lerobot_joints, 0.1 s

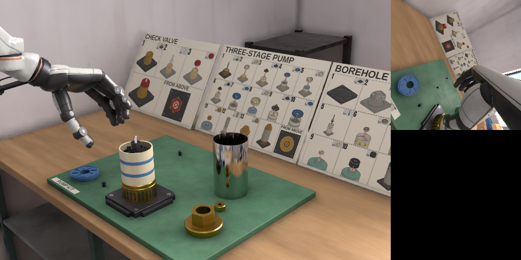R joints -44 5 121 -85 51 58, 556 250 174, 26 -40 -88, 95 28 16, 87, tips 21 12 176, 30 121 178, 6 121 178, -18 120 173, -39 125 156. Torso joints 484. Base. Camera -61 -712 594, 65 67 -36, 71 -71 -4
{"j1.pos": -44.1, "j2.pos": 5.1, "j3.pos": 121.2, "j4.pos": -84.8, "j5.pos": 50.6, "j6.pos": 58.4, "grip.pos": 64, "thumb_x.pos": 21.0, "thumb_y.pos": 12.4, "thumb_z.pos": 176.3, "index_x.pos": 30.2, "index_y.pos": 120.9, "index_z.pos": 177.9, "middle_x.pos": 5.6, "middle_y.pos": 120.9, "middle_z.pos": 177.6, "ring_x.pos": -17.7, "ring_y.pos": 120.4, "ring_z.pos": 173.0, "little_x.pos": -39.0, "little_y.pos": 124.6, "little_z.pos": 155.6, "t1.pos": 484.4, "forward.pos": 0.0, "left.pos": 0.0, "turn_left.pos": 0.0}

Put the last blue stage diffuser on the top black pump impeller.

{"j1.pos": -48.4, "j2.pos": 8.7, "j3.pos": 122.4, "j4.pos": -94.9, "j5.pos": 46.5, "j6.pos": 59.6, "grip.pos": 65, "thumb_x.pos": 21.1, "thumb_y.pos": 11.2, "thumb_z.pos": 176.3, "index_x.pos": 30.1, "index_y.pos": 121.5, "index_z.pos": 177.8, "middle_x.pos": 5.6, "middle_y.pos": 120.8, "middle_z.pos": 177.6, "ring_x.pos": -17.7, "ring_y.pos": 122.1, "ring_z.pos": 172.9, "little_x.pos": -39.2, "little_y.pos": 125.2, "little_z.pos": 154.6, "t1.pos": 484.4, "forward.pos": 0.0, "left.pos": 0.0, "turn_left.pos": 0.0}
